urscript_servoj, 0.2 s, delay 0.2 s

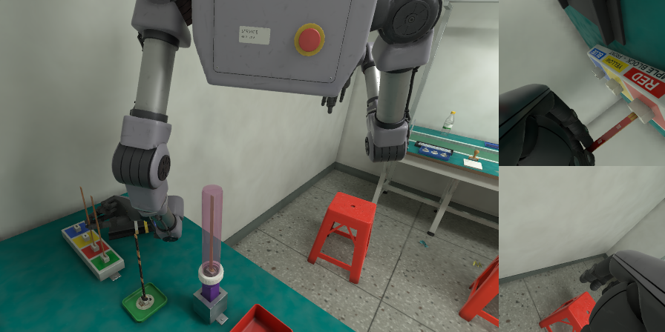R joints 18 16 125 -164 104 -170, 479 -200 416, 0 0 -100, 100 0 0, 96, tips 15 -12 123, 26 105 124, 5 106 125, -16 106 122, -40 102 103. L joints -30 3 61 -72 -95 57, -12 469 118, -80 59 -1, -59 -80 5, 2, tips 15 -38 123, 21 -56 126, 5 -55 125, -12 -43 56, -28 -41 51. Torso joints 679. Base. Camera -568 -18 643, 89 8 -44, 13 -99 8
servoj([0.3074, 0.2869, 2.1786, -2.8593, 1.8169, -2.9730]) # right
rq_move(0) # right
set_thumb([0.015, -0.012, 0.123]) # right
set_index([0.026, 0.105, 0.124]) # right
set_middle([0.005, 0.106, 0.125]) # right
set_ring([-0.016, 0.106, 0.122]) # right
set_little([-0.040, 0.102, 0.103]) # right
servoj([-0.5182, 0.0590, 1.0665, -1.2513, -1.6586, 1.0024]) # left
rq_move(249) # left
set_thumb([0.015, -0.038, 0.123]) # left
set_index([0.021, -0.056, 0.126]) # left
set_middle([0.005, -0.055, 0.125]) # left
set_ring([-0.012, -0.043, 0.056]) # left
set_little([-0.028, -0.041, 0.051]) # left
set_torso([0.679])
set_base([0.000, 0.000, 0.0000])

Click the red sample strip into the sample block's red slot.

servoj([0.3057, 0.2860, 2.1781, -2.8604, 1.8150, -2.9736]) # right
servoj([-0.5192, 0.0593, 1.0697, -1.2517, -1.6608, 1.0001]) # left
rq_move(240) # left
set_thumb([0.014, -0.036, 0.123]) # left
set_index([0.021, -0.058, 0.126]) # left
set_middle([0.005, -0.056, 0.125]) # left
set_ring([-0.012, -0.042, 0.056]) # left
set_little([-0.027, -0.040, 0.051]) # left
set_base([0.000, 0.000, 0.0003])
